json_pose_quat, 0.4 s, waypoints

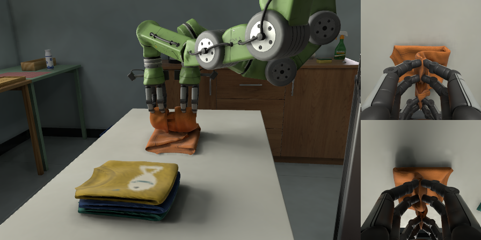R 426 -49 116, 4 2 -100, -33 94 1, 1, tips 19 -10 144, 18 7 143, -18 7 143, -18 -10 143. L 530 -12 116, -5 -1 -100, 34 -94 -1, 0, tips 19 10 145, 18 -6 143, -18 -7 143, -18 8 144. Base. Camera -10 880 413, 43 -85 -31, -90 -44 -3
{"right": {"position": [0.426, -0.049, 0.116], "rotation": [0.019, -0.168, 0.986, 0.007], "gripper": 0.001, "thumb": [0.019, -0.010, 0.144], "index": [0.018, 0.007, 0.143], "middle": [-0.018, 0.007, 0.143], "ring": [-0.018, -0.010, 0.143]}, "left": {"position": [0.530, -0.012, 0.116], "rotation": [0.001, 0.985, 0.170, -0.026], "gripper": 0.000, "thumb": [0.019, 0.010, 0.145], "index": [0.018, -0.006, 0.143], "middle": [-0.018, -0.007, 0.143], "ring": [-0.018, 0.008, 0.144]}, "base": [0.000, 0.000, 0.000]}

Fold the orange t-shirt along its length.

{"right": {"position": [0.425, -0.045, 0.117], "rotation": [0.020, -0.168, 0.986, 0.005], "gripper": 0.000, "thumb": [0.019, 0.012, 0.132], "index": [0.018, -0.022, 0.125], "middle": [-0.018, -0.022, 0.125], "ring": [-0.018, 0.021, 0.124]}, "left": {"position": [0.529, -0.008, 0.117], "rotation": [0.003, 0.985, 0.170, -0.026], "thumb": [0.019, -0.012, 0.132], "index": [0.018, 0.023, 0.125], "middle": [-0.018, 0.023, 0.124], "ring": [-0.018, -0.023, 0.124]}}
